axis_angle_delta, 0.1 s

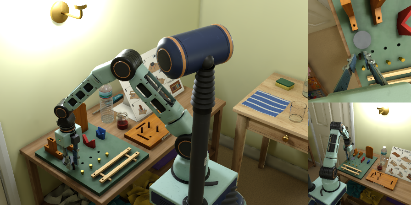R 518 175 835, 1 0 -100, 0 -100 0, 28. Base. Camera -569 975 1964, 53 -66 -53, -78 -62 0

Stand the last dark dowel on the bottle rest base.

position: 0.0 0.0 0.0; gripper: 0.0
base: 0.0 0.0 0.0
